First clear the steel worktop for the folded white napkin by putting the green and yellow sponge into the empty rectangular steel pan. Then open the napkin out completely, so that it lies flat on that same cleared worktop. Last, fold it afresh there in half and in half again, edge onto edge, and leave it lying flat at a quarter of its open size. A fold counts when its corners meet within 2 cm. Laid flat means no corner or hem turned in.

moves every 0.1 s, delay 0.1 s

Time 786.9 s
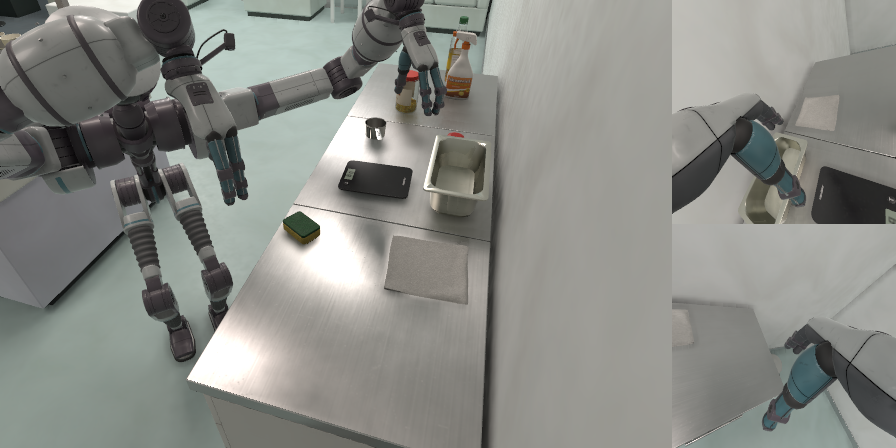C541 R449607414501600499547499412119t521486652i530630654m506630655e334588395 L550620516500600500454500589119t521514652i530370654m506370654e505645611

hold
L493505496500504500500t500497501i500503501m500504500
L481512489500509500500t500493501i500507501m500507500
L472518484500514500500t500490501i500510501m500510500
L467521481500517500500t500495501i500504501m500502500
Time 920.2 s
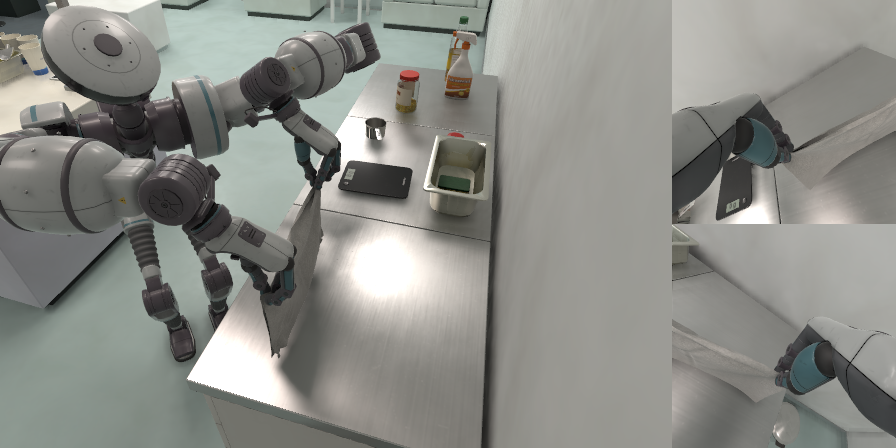C541 R470645375500600500598500478000t522546654i531562655m506558653e331595390 L488646460500600500402500522000t519452654i531440654m504441654e514606568

hold
hold
hold
hold
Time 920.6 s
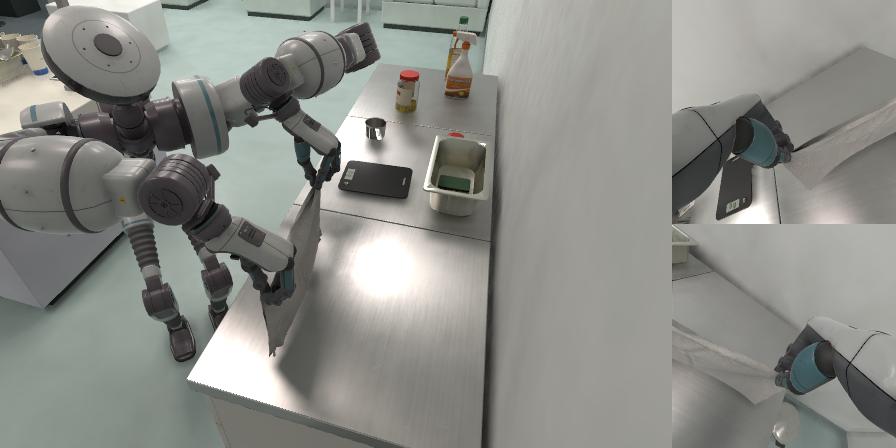C541 R470645375500600500598500478000t522546654i531562655m506558653e331595390 L488646460500600500402500522000t519452654i531440654m504441654e514606568

hold
hold
hold
hold
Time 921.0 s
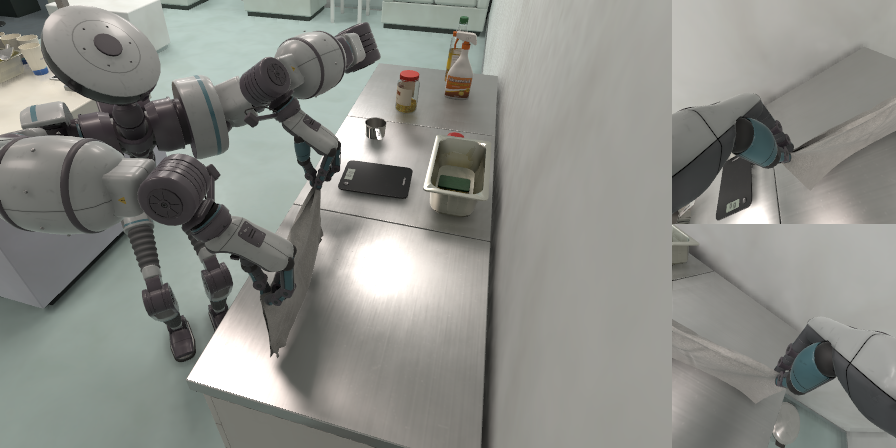C541 R470645375500600500598500478000t522546654i531562655m506558653e331595390 L488646460500600500402500522000t519452654i531440654m504441654e514606568

hold
hold
hold
hold
hold
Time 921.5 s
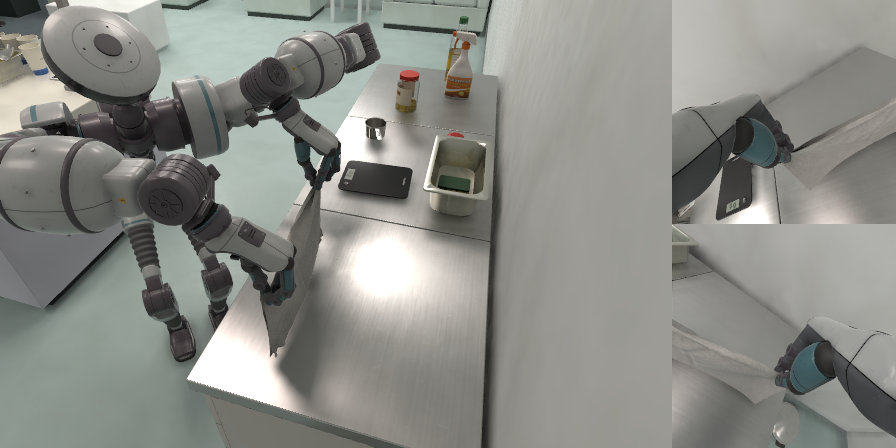C541 R470645375500600500598500478000t522546654i531562655m506558653e331595390 L488646460500600500402500522000t519452654i531440654m504441654e514606568

hold
R509505498 L510505498
R519511496 L519511496
R527516494 L526516495
R529516494 L529516494
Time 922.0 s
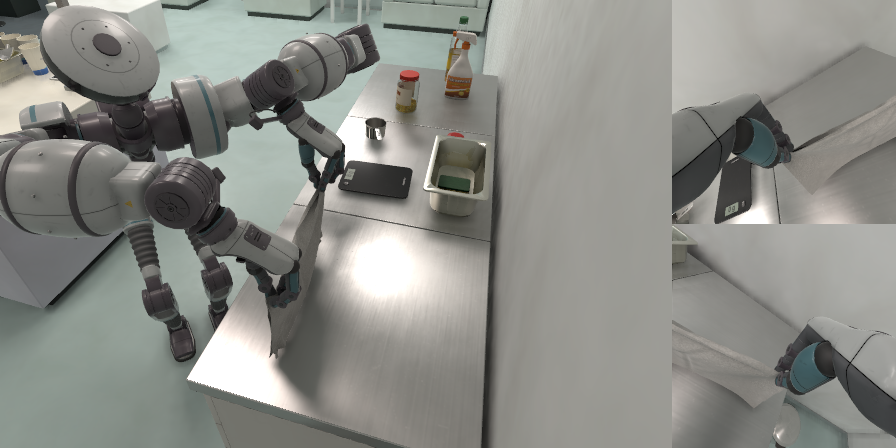C541 R474647374500600500598500478000t522546654i531562655m506558653e335596390 L492648459500600500402500522000t519452654i531440654m504441654e515608569

R528515494e529510504 L529515494
R528514494e529511505 L528514494
R528515494e529513505 L527515494
R528518494e529515505 L528518494
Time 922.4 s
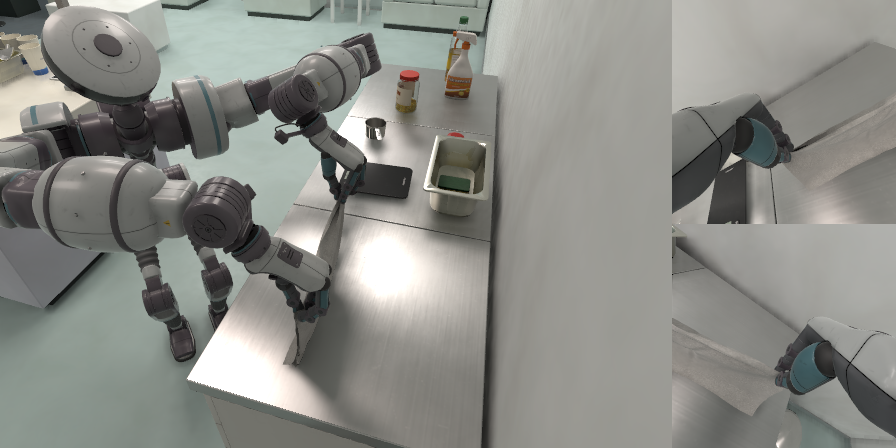C541 R486654372500600500598500478000t522546654i531562655m506558653e348602392 L504655456500600500402500522000t519452654i531440654m504441654e516614571

R528522493e529518505 L529522494
R528524493e529520506 L529525494
R528526494e530521507 L528526494
R528528494e530521509 L527527494
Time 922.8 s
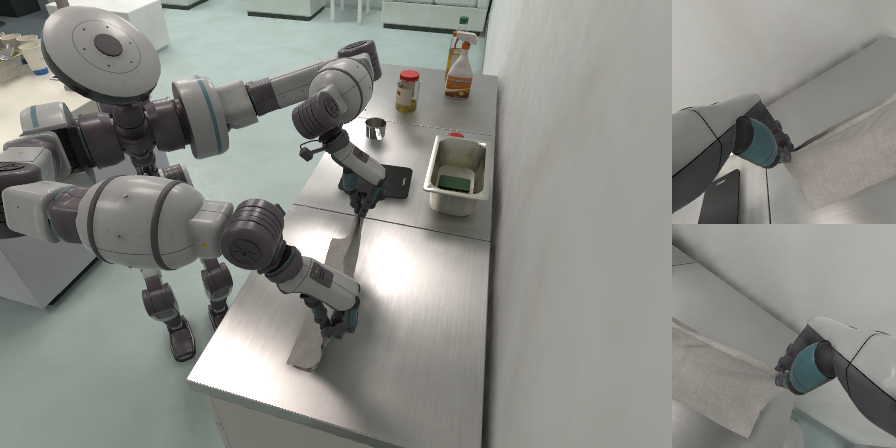C541 R498662369500600500598501478000t522546654i531562655m506558653e361610394 L517664454500600500402500522000t519452654i531440654m504441654e517619572

R527529494e529522510 L526529494
R527529494 L527529494
R527529494e531534512 L527529495
R528527494e533540514 L527528494
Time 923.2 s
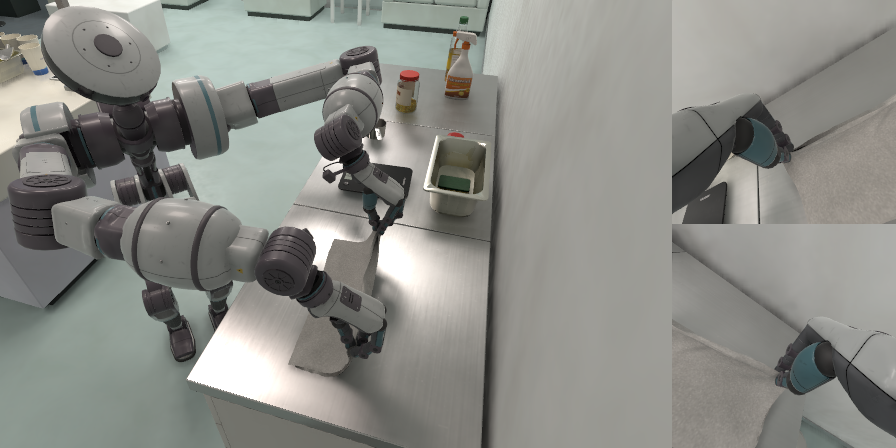C541 R510675366500600500598501478000t522546654i531562655m506558653e375620399 L528676451500600500402500522000t519452654i531440654m504441654e518624572

R527529494e535540519 L526529494
R527528494e538530528 L526527494
R523525495 L523524496
R519519497 L518520497
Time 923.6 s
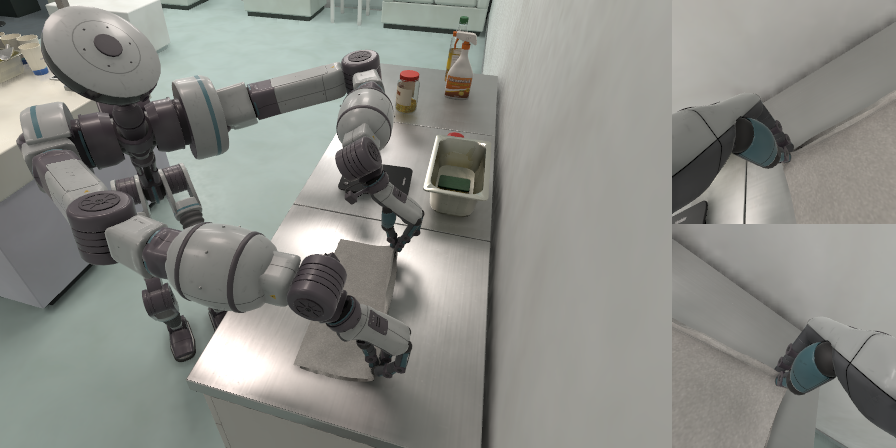C541 R522687364500600501598501478000t522546654i531562655m506558653e391636408 L540688448500600500402500522000t519452654i531440654m504441654e519626570

R510511498 L509511498
R504503499
L499498499
R500499500
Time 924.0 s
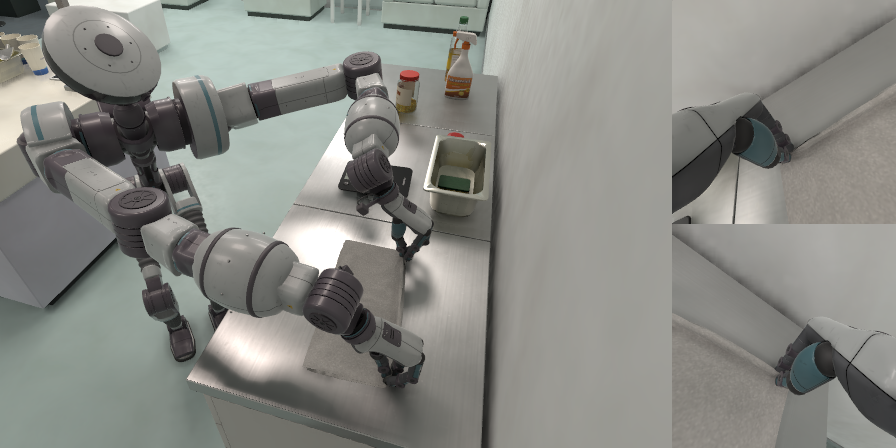C541 R527693363500600500598500478000t522546654i531562655m506558653e401641417 L545694447500600500402500522000t519452654i531440654m504441654e520627569

L501500500
Rt504537483m501491495 Lt507461482i497522489
R502500499500500498500t503524489i498489494m500501498 L503500500t505475489i498510495m502501497
R505499499499500497500t500498498i499512501m500514501 L505500499t503502497i499485502m501482501
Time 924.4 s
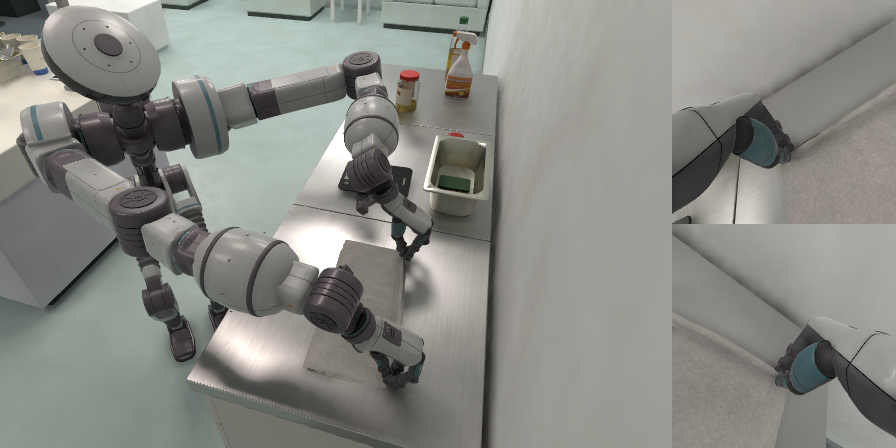C541 R527692363500600500598500478000t522546654i531562655m506558653e401641417 L545694447500600500402500522000t519452654i531440654m504441654e520627569

R506499499499500497500t500479500i499523500m500529503 L506500498t503523499i499470501m500473501
R507500500499500497500t500473501i500526501m500526502 L507500499t504528500i500470500m501472501
R506500498500500497500t500478501i500522499m500517500 L507500499m502482500
R506499498500500497500t500491500i500511499m500510499 L507500498t500509500
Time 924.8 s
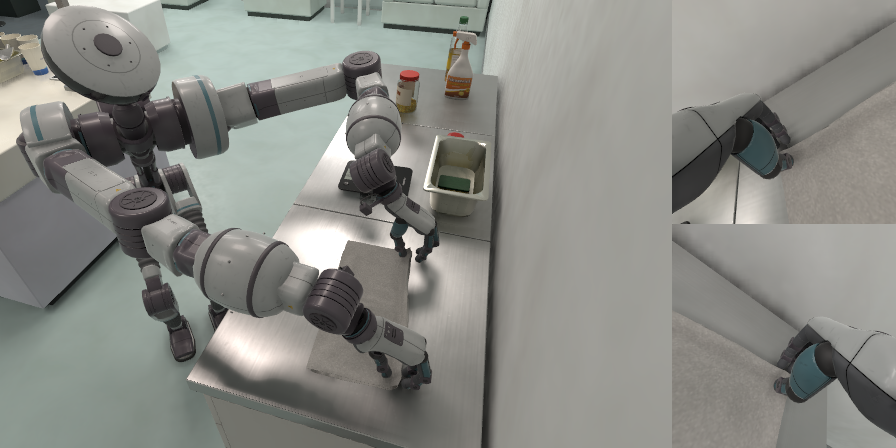C541 R530692362504600499597496478030t522532653i530582655m506583655e401642417 L548693447500600500402500522032t522468653i530415655m504416654e520626569

R507499499499500496500t500499500 L507500498i500498500m501497500
R507499498499500496500 L507500499
R506500498499500497500m500501500 L506500499
R506498499499500497500 L506498499
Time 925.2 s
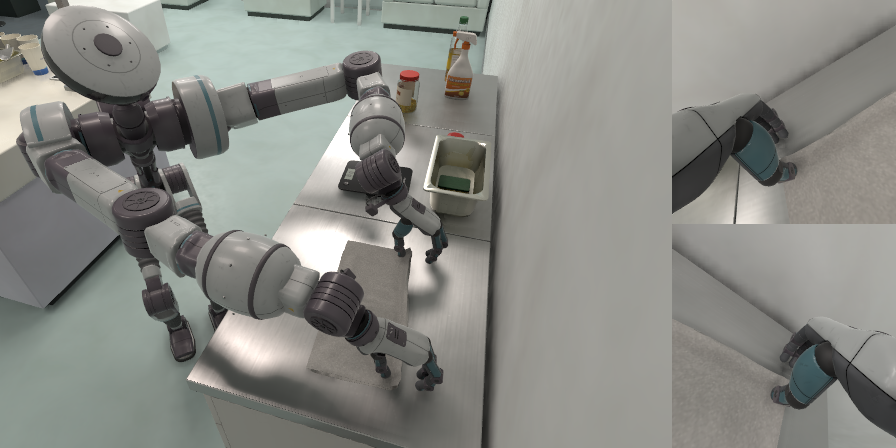C541 R532692361509600498597490478049t521523653i530593654m506592654e402643419 L551693446500600500402500522049t522477653i530407655m506408654e520626568

R504488500 L505488499
R500477500 L502476498
R496472505500496500500 L499472495500504500500e499496502
R490474509500491501500 L496476492500510500500
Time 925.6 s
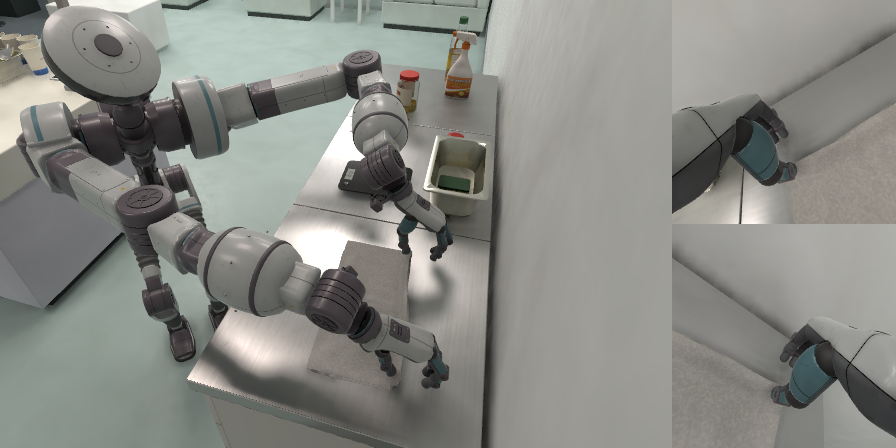C541 R534687361512599497597488479049t521524653i530593654m506593654e403642420 L553688445500600500402500522049t522477653i530407655m506408654e520625568

R487484513500486502500 L496485489500514500500
R485491515500483503500 L495492487500517500500
R484496517501482503500 L494496486500518500500
R484496518501482503500 L494496486499518500500
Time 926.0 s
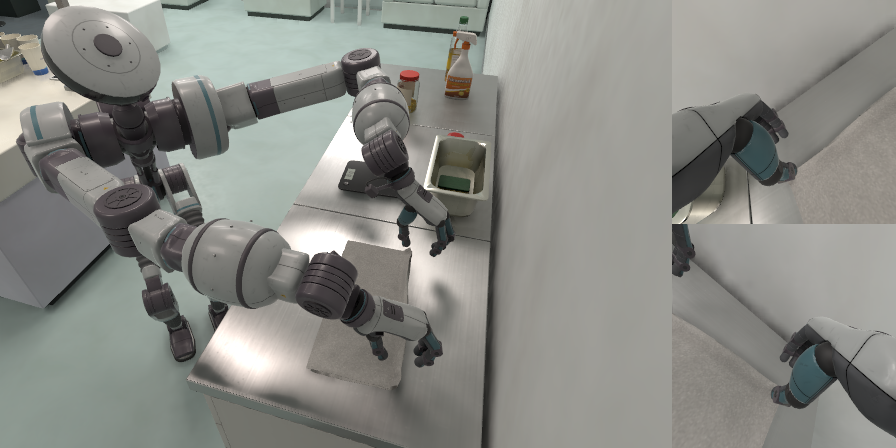C541 R529679366510600498599490497049t521524653i530593654m506593654e397638413 L551681441500600500408500540049t522477653i530407655m506408654e519624568

R484497519501482503500e491497494 L493496486499518500500
R485499521501482503500 L493497486500518500500
R485500521500482502500 L493499486500518500500
R485502522500482501500 L493500485499518500500
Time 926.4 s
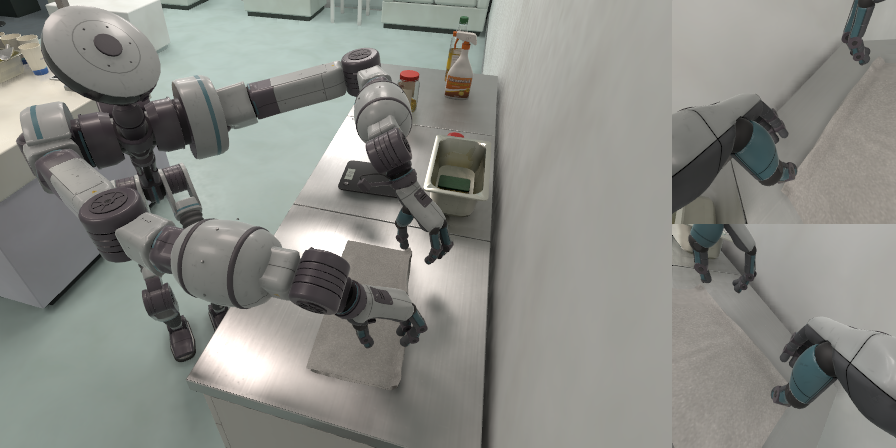C541 R522678375506600500597494523049t521524653i530593654m506593654e393637409 L548679435500600500423500563049t522477653i530407655m506408654e519623568

R485503523500482501500 L493500485499518500500
R486503524501481501500 L493501485499518501500e502503493
R487504525501481502500 L492502485499518501500
R488504524500482502500 L493503485499518500500
